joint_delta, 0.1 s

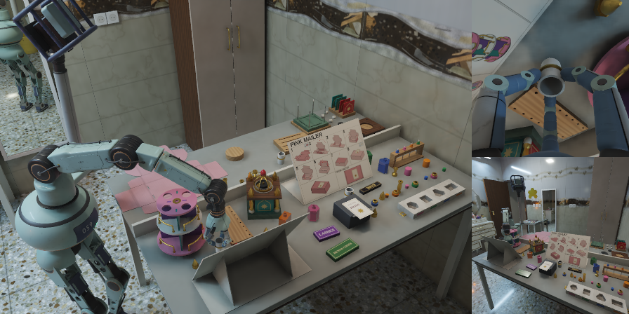R joints -7 63 50 -1 62 -148, 665 79 72, 0 0 -100, -91 42 0, 30, tips 0 -22 146, 21 12 146, -20 11 146. Torso joints 308. Base. Camera 1192 -986 1271, -32 77 -56, 93 36 -4

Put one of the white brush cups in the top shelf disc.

R500458501500542500485t500511496i486491493m513493494
